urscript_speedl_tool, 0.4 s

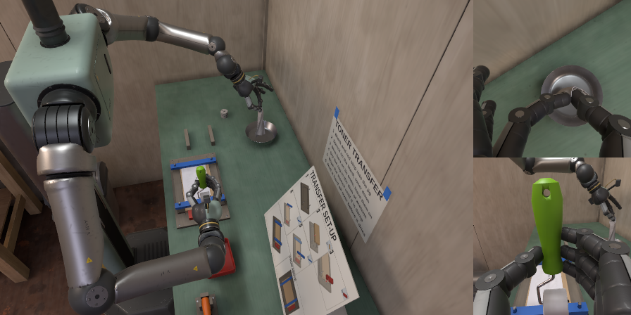R -128 876 675, -18 -5 98, 98 -2 18, 15, tips 0 -18 144, 23 16 146, 0 16 146, -23 16 145. L 83 933 1143, 60 80 -5, -36 21 -91, 0, tips 0 29 144, 23 -78 145, 0 14 139, -23 -77 146. Base. Camera 1108, -2 74 67, 100 2 0

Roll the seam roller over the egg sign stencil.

speedl(in_tool([0.000, 0.000, 0.000, 0.00, 0.00, 0.00]), a=5) # right
rq_move(253) # right
set_thumb([0.000, 0.000, 0.000]) # right
set_index([0.000, 0.000, 0.000]) # right
set_middle([0.000, 0.000, 0.000]) # right
set_ring([0.000, 0.000, 0.000]) # right
speedl(in_tool([0.000, 0.000, 0.000, 0.00, 0.00, 0.00]), a=5) # left
rq_move(255) # left
set_thumb([0.000, 0.000, 0.000]) # left
set_index([0.000, 0.000, 0.000]) # left
set_middle([0.000, 0.000, 0.000]) # left
set_ring([0.000, 0.000, 0.000]) # left
set_base([0.000, 0.000, 0.000])
